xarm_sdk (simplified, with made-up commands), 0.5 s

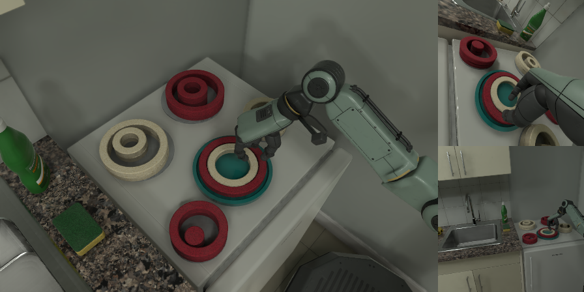R 542 40 920, -5 -4 -100, 82 57 -7, 14, tips 19 33 148, 20 80 150, 8 52 85, -14 48 79. Base. Camera 358 485 1614, 32 -49 -81, -81 -59 3
arm.set_servo_cartesian([542.1, 40.1, 920.4, -176.0, 0.3, 125.0])
arm.set_gripper_position(106)
arm.move_thumb(19.0, 32.7, 148.4)
arm.move_index(20.4, 80.0, 150.1)
arm.move_middle(8.5, 52.3, 84.9)
arm.move_ring(-13.6, 48.1, 78.8)
base.move(0.0, 0.0, 0.0)

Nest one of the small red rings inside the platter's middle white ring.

arm.set_servo_cartesian([620.4, 6.9, 961.9, -176.6, 0.1, 117.6])
arm.set_gripper_position(109)
arm.move_thumb(19.2, 32.6, 148.5)
arm.move_index(20.2, 79.4, 150.1)
arm.move_middle(8.0, 52.3, 89.6)
arm.move_ring(-13.7, 48.1, 79.1)
